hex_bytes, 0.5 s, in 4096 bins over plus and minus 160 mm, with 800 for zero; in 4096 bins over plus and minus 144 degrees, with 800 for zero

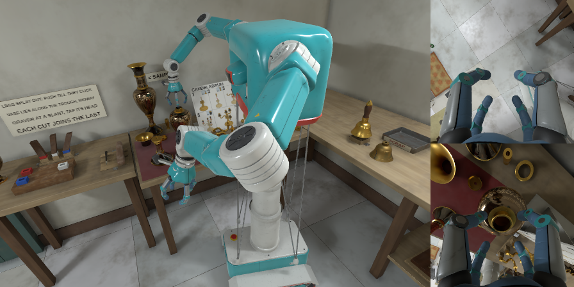R -269 518 1318, -1 100 0, 98 1 18, 69, tips 0 -41 123, 42 0 123, 0 41 123, -41 0 123. L -170 531 562, -34 94 -3, -52 -16 84, 56, tips 0 35 123, 34 0 123, 0 -34 123, -34 0 123. Base. Camera 735, -5 53 85, 100 9 0

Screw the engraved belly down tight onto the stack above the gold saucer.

7D680D9BE80080080093D8008427FE7B38007FD8007B37FD84F8007FD8008008008008008008E6800800800800800800800800800800800800800800800
